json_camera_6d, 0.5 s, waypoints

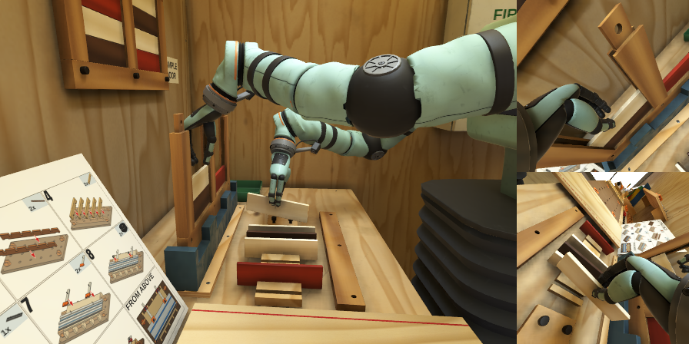R 47 69 787, -9 96 26, -31 22 -93, 4, tips 12 33 105, 18 49 105, 5 49 105. L -117 -26 653, 4 96 28, 98 1 -19, 12, tips 13 -28 105, 19 -53 106, 4 -52 105. Base. Camera 353, -1 -97 -24
{"right": {"position": [0.047, 0.069, 0.787], "rotation": [0.948, 0.162, -0.274, -0.306, 0.224, -0.925], "gripper": 0.004, "thumb": [0.012, 0.033, 0.105], "index": [0.018, 0.049, 0.105], "middle": [0.005, 0.049, 0.105]}, "left": {"position": [-0.117, -0.026, 0.653], "rotation": [0.182, -0.280, 0.943, 0.982, 0.012, -0.186], "gripper": 0.012, "thumb": [0.013, -0.028, 0.105], "index": [0.019, -0.053, 0.106], "middle": [0.004, -0.052, 0.105]}, "base": [0.000, 0.000, 0.000]}

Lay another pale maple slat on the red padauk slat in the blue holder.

{"right": {"position": [0.012, -0.025, 0.791], "rotation": [0.610, 0.358, -0.707, -0.761, 0.018, -0.648], "gripper": 0.000, "thumb": [0.012, 0.042, 0.101], "index": [0.017, 0.046, 0.104], "middle": [0.005, 0.044, 0.103]}, "left": {"position": [-0.054, 0.004, 0.628], "rotation": [0.669, -0.266, 0.694, 0.729, 0.058, -0.682], "gripper": 0.016, "thumb": [0.013, -0.025, 0.105], "index": [0.018, -0.054, 0.106], "middle": [0.004, -0.053, 0.105]}, "base": [0.000, 0.000, 0.000]}
